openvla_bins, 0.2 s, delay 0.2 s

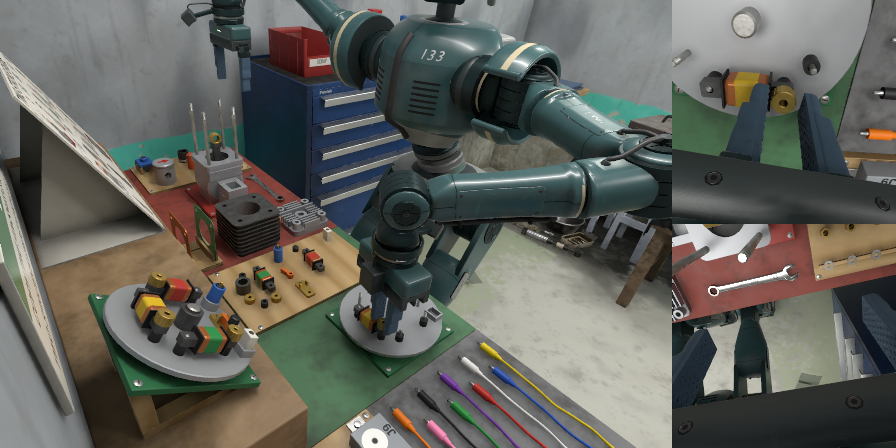R -241 -338 988, -5 84 54, -62 -46 64, 110. L 73 144 643, -6 84 54, 49 50 -71, 24. Base. Camera 525, 5 -84 -54

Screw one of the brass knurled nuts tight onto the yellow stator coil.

128 128 128 128 128 128 255 128 128 128 134 57 82 55 128 128 128
